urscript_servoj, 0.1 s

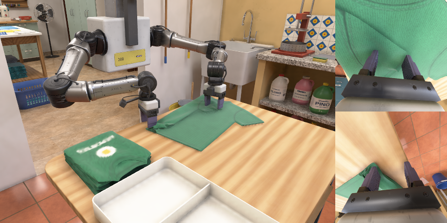R joints 64 45 -69 109 71 -95 166, 499 -218 16, 5 0 -100, -95 30 -4, 60. L joints 80 30 -88 89 79 -85 -26, 575 133 19, 5 0 -100, 100 9 5, 60. Torso joints 239. Base. Camera 1205 -800 482, -65 64 -42, 69 72 1
servoj([1.1084, 0.7936, -1.2119, 1.8991, 1.2333, -1.6624, 2.9041]) # right
rq_move(92) # right
servoj([1.3919, 0.5282, -1.5417, 1.5581, 1.3755, -1.4820, -0.4483]) # left
rq_move(93) # left
set_torso([0.239])
set_base([0.000, 0.000, 0.0000])

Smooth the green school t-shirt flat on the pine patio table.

servoj([1.1101, 0.7906, -1.2110, 1.8861, 1.2322, -1.6613, 2.8953]) # right
rq_move(91) # right
servoj([1.3920, 0.5252, -1.5414, 1.5457, 1.3730, -1.4798, -0.4568]) # left
